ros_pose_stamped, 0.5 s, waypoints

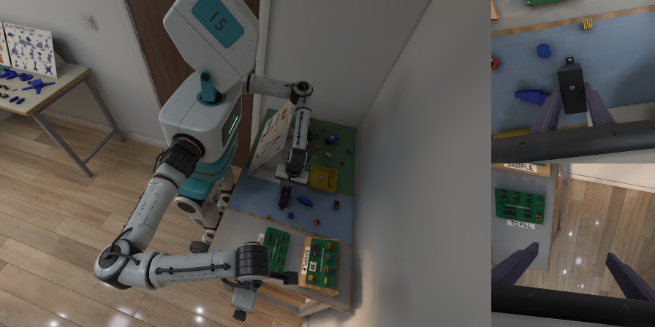R 358 -483 263, 0 0 -100, 0 -100 0, 128. L 409 -24 66, 0 0 -100, -100 1 0, 41. Base. Camera 368 -598 971, -16 59 -79, 95 30 3
right_pose: {position: {x: 0.3584, y: -0.4830, z: 0.2628}, orientation: {x: -1.000, y: 0.000, z: 0.000, w: 0.000}}
right_gripper: {position: 0.1280}
left_pose: {position: {x: 0.4093, y: -0.0243, z: 0.0662}, orientation: {x: 0.703, y: -0.711, z: 0.001, w: 0.001}}
left_gripper: {position: 0.0412}
base: {forward: 0.0000, left: 0.0000, turn_left: 0.000}

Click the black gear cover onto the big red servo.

right_pose: {position: {x: 0.3585, y: -0.4820, z: 0.2631}, orientation: {x: -1.000, y: 0.000, z: 0.000, w: 0.000}}
left_pose: {position: {x: 0.4093, y: -0.0243, z: 0.0662}, orientation: {x: 0.704, y: -0.710, z: -0.001, w: -0.001}}
left_gripper: {position: 0.0562}
base: {forward: -0.0001, left: 0.0001, turn_left: 0.000}
